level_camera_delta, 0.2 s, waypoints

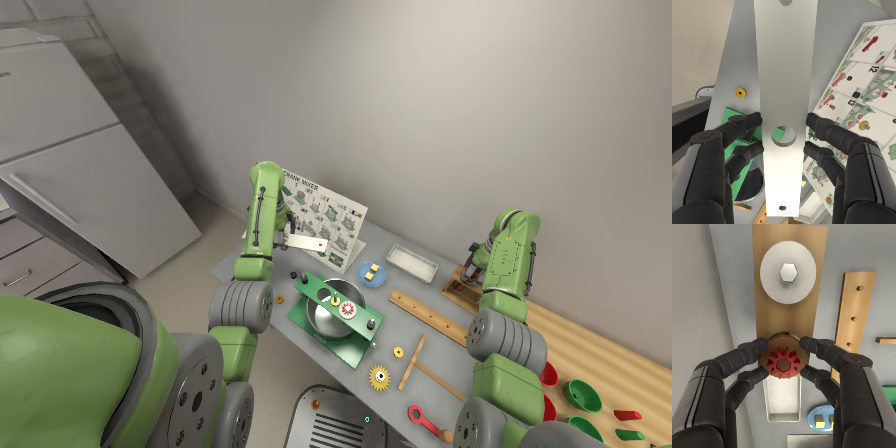R 458 684 374, -1 100 1, -58 0 -82, 34, tips 18 -25 146, 18 25 146, -18 26 146, -18 -26 146. L -176 600 460, 0 100 0, 21 0 98, 44, tips 19 29 146, 18 -30 146, -18 -30 146, -18 30 146. Base. Camera 826, 0 75 66, 100 0 0

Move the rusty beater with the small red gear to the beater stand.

R502502500499500499485t499512497i502480494m502478493r502523492 L500500500501501500485t500479493i499531489m499531488r499470489 B500500500
